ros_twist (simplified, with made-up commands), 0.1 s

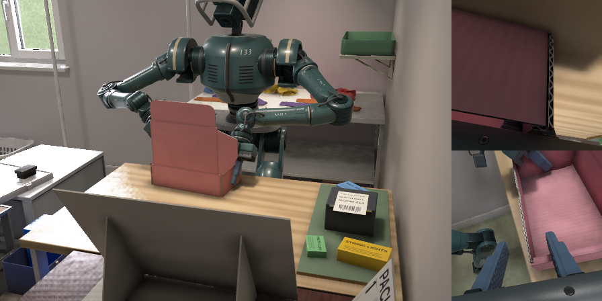R 391 -105 90, 11 74 -67, 99 -14 1, 50. L 495 111 29, 59 -8 -81, 13 99 0, 9. Base. Camera 1736 482 594, -90 -28 -34, -29 96 -2

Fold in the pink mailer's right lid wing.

right_twist: {linear: {x: 0.013, y: 0.048, z: -0.055}, angular: {x: 0.00, y: 0.00, z: 0.00}}
right_gripper: {position: 0.050}
left_twist: {linear: {x: 0.000, y: 0.000, z: 0.000}, angular: {x: 0.00, y: 0.00, z: 0.00}}
left_gripper: {position: 0.000}
cmd_vel: {linear: {x: 0.000, y: 0.000}, angular: {z: 0.00}}
